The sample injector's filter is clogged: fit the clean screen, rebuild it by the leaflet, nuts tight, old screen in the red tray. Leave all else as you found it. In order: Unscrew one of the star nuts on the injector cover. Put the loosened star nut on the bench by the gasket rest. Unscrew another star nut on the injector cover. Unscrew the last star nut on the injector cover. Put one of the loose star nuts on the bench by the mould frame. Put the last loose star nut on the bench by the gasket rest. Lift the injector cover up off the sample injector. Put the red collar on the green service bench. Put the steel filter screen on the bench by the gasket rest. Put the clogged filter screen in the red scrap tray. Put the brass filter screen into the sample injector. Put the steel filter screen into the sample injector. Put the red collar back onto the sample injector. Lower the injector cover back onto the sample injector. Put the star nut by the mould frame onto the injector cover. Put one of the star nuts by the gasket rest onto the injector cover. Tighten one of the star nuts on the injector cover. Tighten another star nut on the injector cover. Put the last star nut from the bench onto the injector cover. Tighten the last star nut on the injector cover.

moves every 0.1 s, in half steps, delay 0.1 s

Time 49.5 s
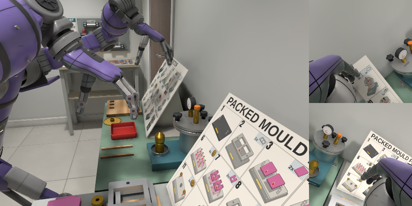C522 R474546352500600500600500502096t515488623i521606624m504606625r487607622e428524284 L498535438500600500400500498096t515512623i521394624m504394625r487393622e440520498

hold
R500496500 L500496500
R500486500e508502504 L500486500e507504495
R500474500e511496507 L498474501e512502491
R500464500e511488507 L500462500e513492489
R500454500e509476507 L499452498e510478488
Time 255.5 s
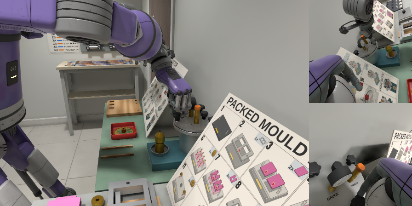C522 R518566395500600500563500423008t512530623i516563624m507544568r490540560e469499348 L484541465500600500429500571022t515479624i515428625m506456574r490460566e409499526

R497504497498540501500
R499504496501538502500t512543476i508462477m500500497r500501498e498506535
R497504497501538502500
R497504497501540502500
R497504497500540500500m500501499r500501499
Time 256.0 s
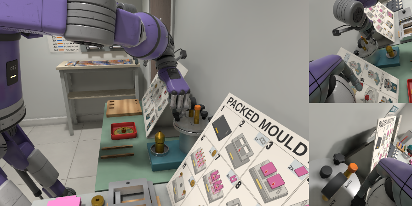C522 R518566395500600500535500406006t510530623i517560623m507544564r490541557e469501357 L484540465500600500429500571022t515479624i515428625m506456574r490460566e409499526

R495504498500538500500
R496504500499538503500
R496504500501538502500t515544475i508462478r500501500
R496504500501538502500
R496504500501536502500
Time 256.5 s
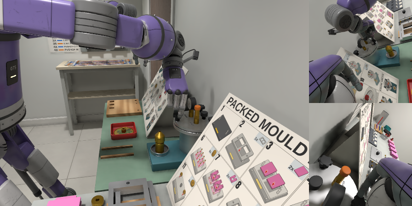C522 R518566394500600500502500400007t510530623i517561624m507545563r490543556e468503366 L484541465500600500429500571022t515479624i515428625m506456574r490460566e409499526

R496504500500524500500
R494504500500512500500
hold
Rt516544474i508462478
R498504501501498502500t512536483i505470485
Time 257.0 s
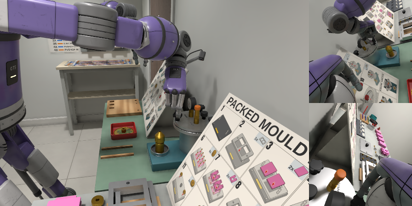C522 R517566394500600500485500401008t511530623i517561624m507545563r490543556e466504371 L484541465500600500429500571022t515479624i515428625m506456574r490460566e409499526

R498504501501490502500t504513497i501489497
R498504501502476499500t499500500i500501500
R500506500502448499500t499499500i500501500e513488444
R500506500501424502500t498499499i500502500
R500506500501412502500t498498499i500501500
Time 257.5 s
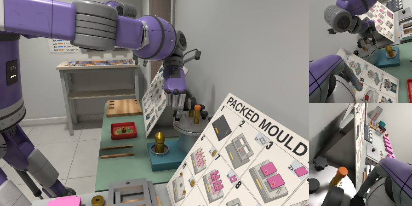C522 R517566394501600500504500400011t513527624i516563624m507545563r490543556e468503365 L484541465500600500429500571022t515479624i515428625m506456574r490460566e409499526

R501504502501412502500t499494499i500505500m500500502r500499501e505476421
R498502501500412500500t502493500i500509501m500499506r500499505
R498498501502418499500t503495501i500510501r500497506
R498498501502448499500t503499501i499505501m499500506r500498507
Ri499500500m499500506r500499505
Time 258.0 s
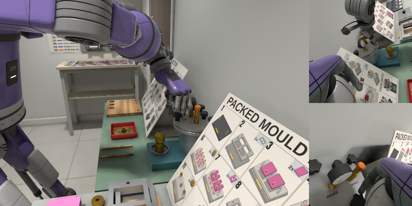C522 R517567394500600499573499432023t513520624i516573625m507544568r490541560e469498346 L484540465500600500429500571022t515479624i515428625m506456574r490460566e409499526

R501502502501496502500t501502500i500497500
Ri500497500r500500502
Rm500500501
R499500498500502500500t500502500m500500501
Rt500504500i499495500
